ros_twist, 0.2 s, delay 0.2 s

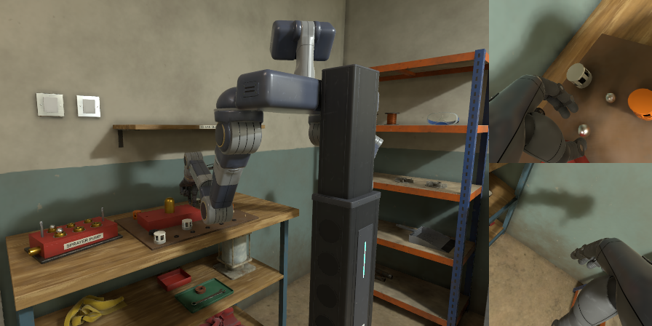R 231 -663 114, 0 0 -100, 100 0 0, 96, tips 15 -12 123, 21 106 124, 4 106 125, -13 107 122, -28 104 102. L 605 31 51, 0 0 -100, -93 36 0, 35, tips 15 -22 124, 23 -72 125, 7 -72 125, -10 -40 66, -22 -39 60. Base. Camera -487 698 398, 74 -66 -13, -67 -74 0

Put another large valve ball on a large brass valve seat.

right_twist: {linear: {x: 0.000, y: 0.000, z: 0.000}, angular: {x: 0.00, y: 0.00, z: 0.00}}
right_gripper: {position: 0.096}
right_thumb: {thumb_x: 0.000, thumb_y: 0.000, thumb_z: 0.000}
right_index: {index_x: 0.000, index_y: 0.000, index_z: 0.000}
right_middle: {middle_x: 0.000, middle_y: 0.000, middle_z: 0.000}
right_ring: {ring_x: 0.000, ring_y: 0.000, ring_z: 0.000}
right_little: {little_x: 0.000, little_y: 0.000, little_z: 0.000}
left_twist: {linear: {x: 0.000, y: 0.003, z: -0.045}, angular: {x: 0.00, y: 0.00, z: 0.00}}
left_gripper: {position: 0.028}
left_thumb: {thumb_x: 0.002, thumb_y: -0.023, thumb_z: 0.001}
left_index: {index_x: 0.000, index_y: 0.020, index_z: 0.000}
left_middle: {middle_x: 0.000, middle_y: 0.020, middle_z: 0.000}
left_ring: {ring_x: 0.000, ring_y: 0.000, ring_z: 0.000}
left_little: {little_x: 0.000, little_y: 0.000, little_z: 0.000}
cmd_vel: {linear: {x: 0.000, y: 0.000}, angular: {z: 0.00}}
